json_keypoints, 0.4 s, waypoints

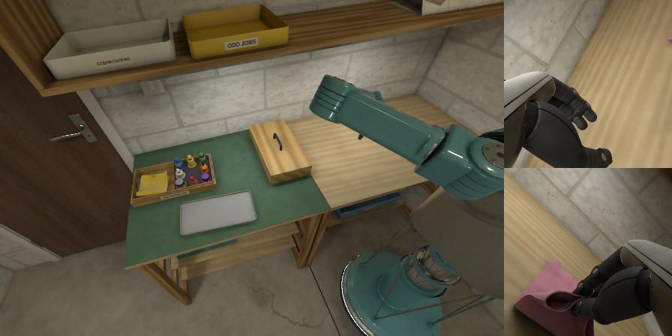R 335 -236 871, 42 -1 -91, 91 -1 42, 0, tips 16 40 125, 24 51 126, 4 50 125. L 485 109 978, 0 0 -100, -82 58 -1, 37, tips 15 -21 124, 21 -73 125, 4 -73 126. Base. Camera -118 705 1609, 65 -13 -75, -26 -96 -6
{"right": {"points": [284.1, -235.0, 980.1, 325.4, -235.9, 867.0, 343.6, -236.1, 875.4], "thumb": [15.9, 40.3, 125.1], "index": [23.7, 51.5, 125.9], "middle": [4.2, 49.8, 125.2]}, "left": {"points": [484.1, 109.9, 1097.6, 461.1, 125.9, 977.5, 508.0, 92.8, 977.8], "thumb": [14.9, -20.7, 124.3], "index": [21.2, -73.0, 125.5], "middle": [3.8, -73.4, 125.5]}, "base": [0.0, 0.0, 0.000]}

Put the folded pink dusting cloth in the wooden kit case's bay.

{"right": {"points": [437.7, -199.8, 1102.5, 430.6, -200.2, 982.3, 450.5, -200.5, 982.7], "thumb": [18.4, 66.5, 112.8], "index": [19.0, 34.2, 117.9], "middle": [5.0, 41.7, 120.6]}, "left": {"points": [484.2, 109.8, 1097.4, 460.9, 125.9, 977.2, 508.3, 92.4, 977.6], "thumb": [15.0, -19.8, 124.4], "index": [21.1, -73.7, 125.5], "middle": [3.9, -73.4, 125.5]}, "base": [0.0, 0.2, 0.000]}
